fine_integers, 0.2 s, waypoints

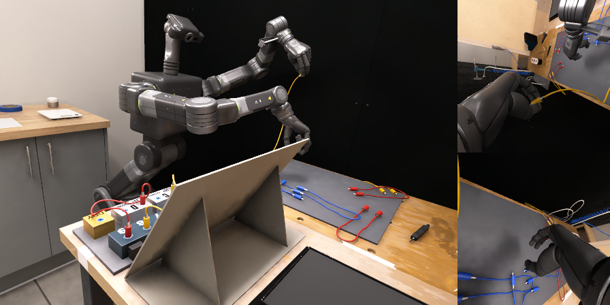R 582 62 986, 13 -15 -98, 73 68 0, 34, tips 15 23 124, 23 71 125, 6 72 125, -10 40 66, -22 39 59. L 513 256 1271, 36 39 -85, -75 67 0, 9, tips 15 -33 124, 23 -57 125, 7 -57 125, -10 -43 56, -22 -42 51. Base. Camera 812 -956 1292, -43 85 -32, 88 47 8
58178,6164,98623,11784,27161,-1228,3400,1502,2259,12399,2331,7146,12539,608,7172,12503,-977,4009,6625,-2156,3888,5939,51275,25610,127110,-10705,23830,3019,883,1522,-3338,12450,2314,-5709,12515,679,-5733,12516,-1028,-4323,5586,-2202,-4190,5082,0,0,0

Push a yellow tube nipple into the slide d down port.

58870,7807,98004,11354,27128,-1271,3415,1513,2237,12401,2329,7151,12537,605,7176,12499,-980,4010,6658,-2141,3897,5838,51171,25675,127108,-10705,23832,3066,0,1610,-4604,12086,2188,-5007,12249,636,-5225,12307,-968,-4199,5596,-2160,-4189,5072,-3,8,11
